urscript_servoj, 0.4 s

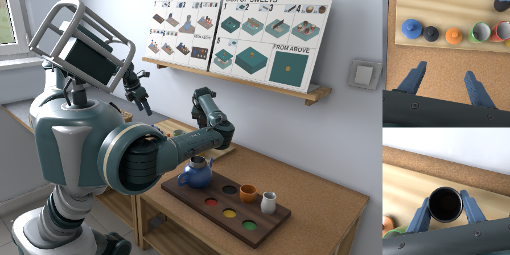R joints 85 5 -78 62 -114 71 30, 639 43 88, 45 23 -86, 45 -89 -1, 49. L joints 128 61 -111 124 -85 76 51, 429 226 175, 37 -8 -93, -18 -98 1, 68. Torso joints 263. Base. Camera -341 -761 631, 67 62 -40, 68 -73 1
servoj([1.4787, 0.0943, -1.3654, 1.0772, -1.9943, 1.2323, 0.5282]) # right
rq_move(141) # right
servoj([2.2399, 1.0659, -1.9389, 2.1631, -1.4791, 1.3330, 0.8968]) # left
rq_move(98) # left
set_torso([0.263])
set_base([0.000, 0.000, 0.0000])

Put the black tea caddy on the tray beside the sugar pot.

servoj([1.4703, 0.2731, -1.3430, 1.2657, -1.9598, 1.2549, 0.4876]) # right
rq_move(169) # right
